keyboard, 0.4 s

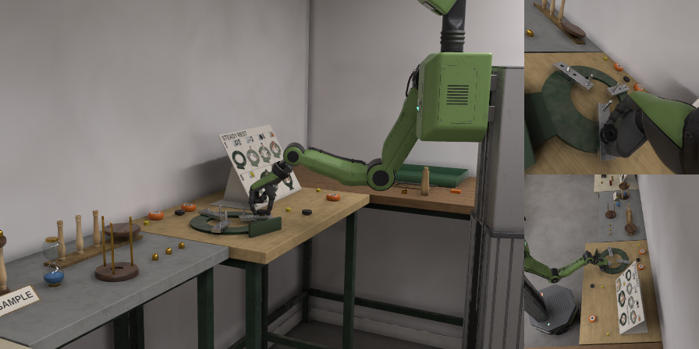R 1 500 2010, 0 100 0, -97 0 25, 14, tips 6 26 125, 22 66 126, 7 44 69, -10 42 62. Base. Camera 537, 0 18 98, 100 -1 0

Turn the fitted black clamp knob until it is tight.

> thumb -2 -19 4 index -4 19 5
